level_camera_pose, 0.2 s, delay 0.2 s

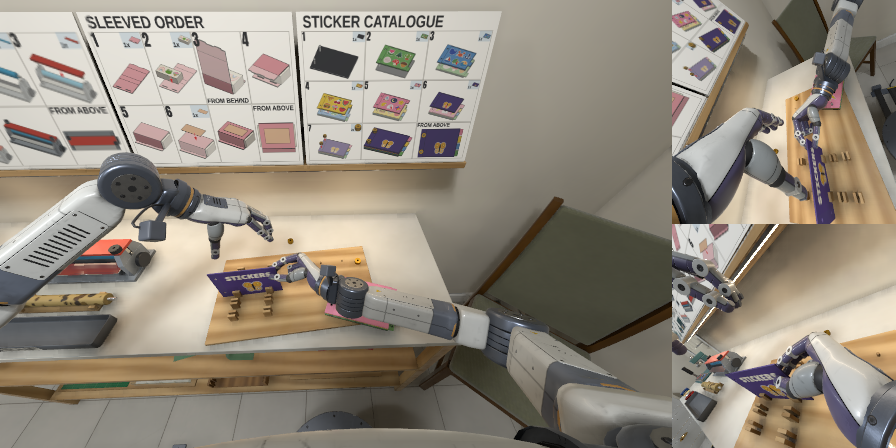R -165 520 326, -96 26 -9, -10 -1 99, 4, tips 15 38 125, 24 55 126, 6 57 125, -10 40 66, -22 39 59. L -207 389 317, 0 100 0, -89 0 -45, 96, tips 15 12 123, 21 -106 124, 4 -106 125, -13 -107 122, -28 -104 102. Base. Head -3 45. Camera 622, 0 71 70, 100 0 0
R459630332404526491490499599004t500500500i500500500m500500500r500500500l500500500 L448597329500600500411500455096t500500500i500500500m500500500r500500500l500500500 B500500500 E500500

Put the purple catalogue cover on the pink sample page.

R459629332404526491490499599000t500506498i500495499m500496499r500501499l501500500
